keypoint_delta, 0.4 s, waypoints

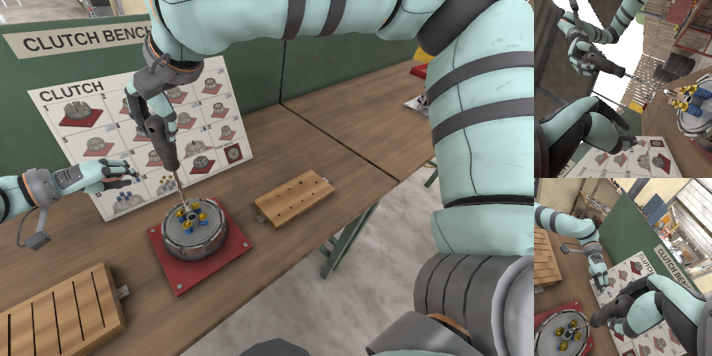R -156 216 305, 0 100 0, -88 0 48, 25, tips 12 20 104, 21 57 105, 4 57 105. L -267 354 333, 41 69 59, -70 65 -28, 5, tips 13 -27 105, 13 -52 106, 6 -37 62. Base. Head -29 41. Camera 549, 3 71 70, 100 -5 0

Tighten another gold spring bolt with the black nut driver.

R532499497491500518509500479t504531488i497483495m500485494 L500500501496504498503498501t500500500i500500500m500500500 B500500500
